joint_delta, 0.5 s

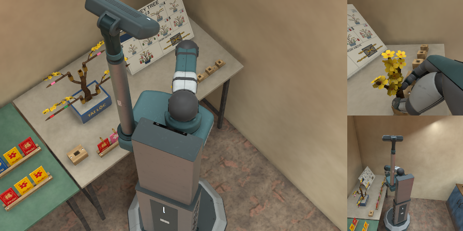R joints -19 102 102 -83 63, 441 168 54, 35 69 -64, 89 -45 0, 10, tips 15 28 124, 16 64 125, 6 43 74. Torso joints 880. Base. Camera -775 -310 2172, 44 19 -88, 38 -93 -1

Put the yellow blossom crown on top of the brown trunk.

R500500500500500491t500506500i500494500m500500501 B500500500
